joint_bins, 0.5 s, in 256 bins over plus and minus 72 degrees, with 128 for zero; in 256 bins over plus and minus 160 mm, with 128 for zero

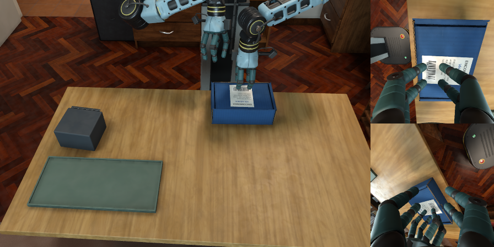R joints 45 29 -65 131 37 -112 -71, 377 -65 150, 34 -1 -94, -81 51 -30, 49, tips 18 -33 131, 19 32 131, -19 32 131, -19 -32 131. L joints 91 19 -107 90 90 -73 -109, 463 32 103, 1 0 -100, 100 -1 1, 23, tips 19 20 131, 19 -18 131, -19 -19 131, -19 20 132. Torso joints 710. Base. Camera 1323 -124 802, -69 -4 -73, -3 100 -2

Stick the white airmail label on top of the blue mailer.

128 128 129 128 129 127 128 147 128 123 128 128 133 128 128 133 128 128 123 128 142 153 126 157 125 128 154 82 128 132 128 128 123 128 128 123 128 128 133 128 125 128 128 128
